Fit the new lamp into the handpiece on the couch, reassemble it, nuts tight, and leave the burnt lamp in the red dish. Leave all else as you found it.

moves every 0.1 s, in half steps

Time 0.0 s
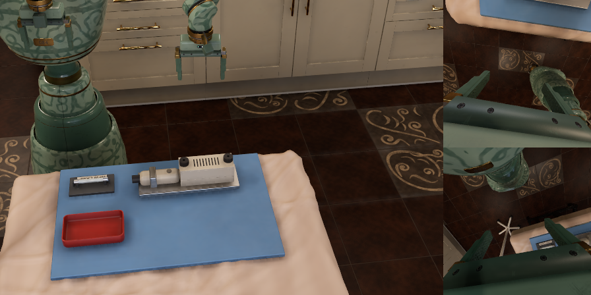C540 R379730626500600501600500504110e312658604 L485750618499600500400499496110e501691689

hold
B501502500
B503507501
B506515502
B509523503
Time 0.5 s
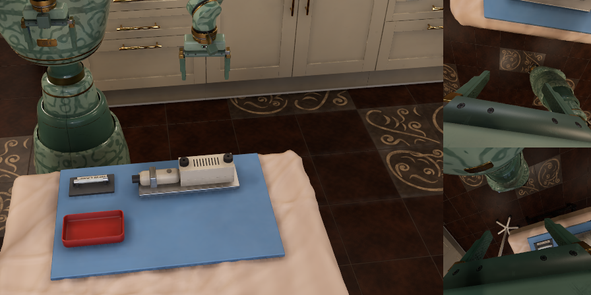C540 R383729625500600501600500505110e315658602 L490749617500600500400500496110e504691688

R504500500 L504502500 B511529504
B514536506
B516541506
B518547507
B520551508
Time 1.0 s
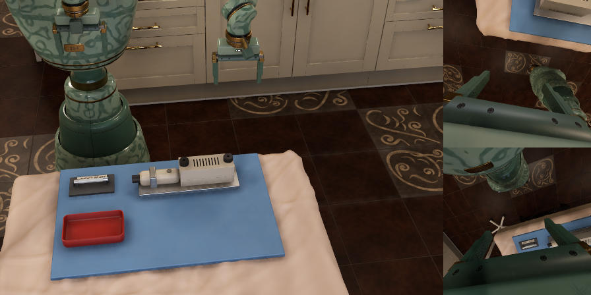C540 R404729619500600501600500507110e338658594 L511749613499600500400499494110e525691684

B522556508
B523559508
B523561509
B524562509
B524562509
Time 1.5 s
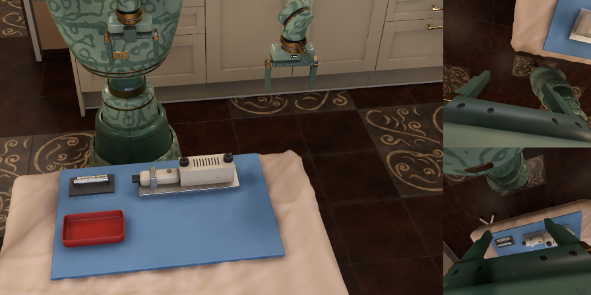C540 R444729608500600501599500510110e375658582 L551750606499600500400499490110e558691678

B525563509
B524560509
B523559509
B521556508
B520551507
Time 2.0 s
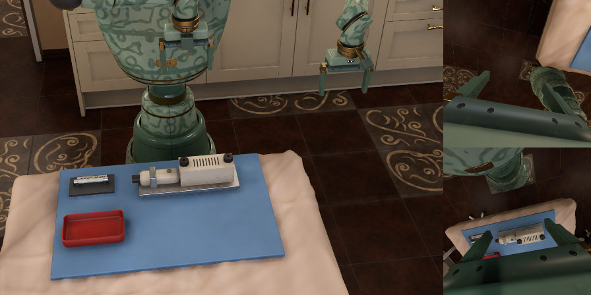C540 R480730600500600501599500514110e412658571 L587750601499600500401499487110e592691673

B519548507
B516542506
B514536505
B512529504
B509523504
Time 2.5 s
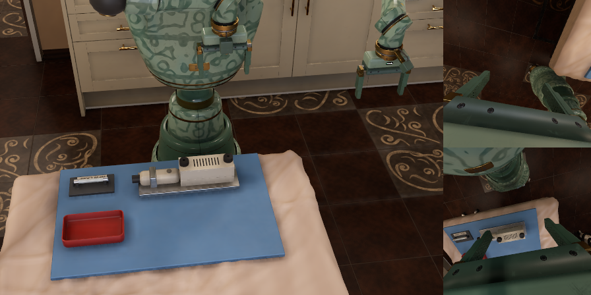C540 R503730595500600501599500516110e437658565 L609750599499600500401499485110e615691670

B506515503
B503508501
hold
hold
hold
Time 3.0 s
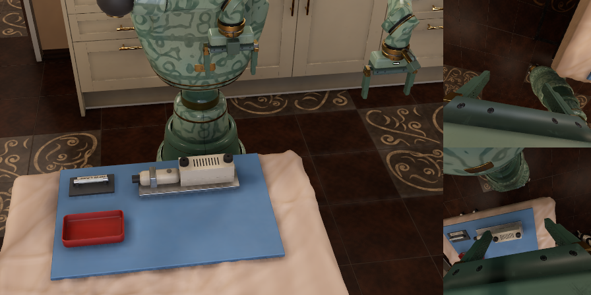C540 R505729594500600501599500516110e442658564 L612749599499600500401499485110e620691670

hold
hold
R483504489500484500460
R462510475500470500460
R440518461500464500460
